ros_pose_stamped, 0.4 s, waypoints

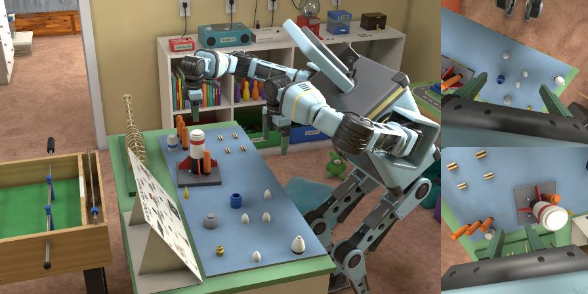R 591 -340 228, 0 0 -100, 24 97 0, 43. L 455 45 261, 0 0 -100, 0 100 0, 110. Base. Camera 1272 1357 1096, -37 -79 -48, -91 42 0
right_pose: {position: {x: 0.5909, y: -0.3401, z: 0.2276}, orientation: {x: -0.121, y: -0.993, z: 0.002, w: 0.002}}
right_gripper: {position: 0.0432}
left_pose: {position: {x: 0.4553, y: 0.0451, z: 0.2609}, orientation: {x: 0.000, y: 1.000, z: -0.001, w: 0.000}}
left_gripper: {position: 0.1100}
base: {forward: 0.0000, left: 0.0000, turn_left: 0.000}

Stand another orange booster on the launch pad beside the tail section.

right_pose: {position: {x: 0.5874, y: -0.4288, z: 0.1832}, orientation: {x: 0.108, y: -0.994, z: 0.001, w: 0.002}}
left_pose: {position: {x: 0.4554, y: 0.0451, z: 0.2610}, orientation: {x: 0.000, y: 1.000, z: 0.000, w: 0.000}}
base: {forward: -0.0001, left: 0.0000, turn_left: 0.000}
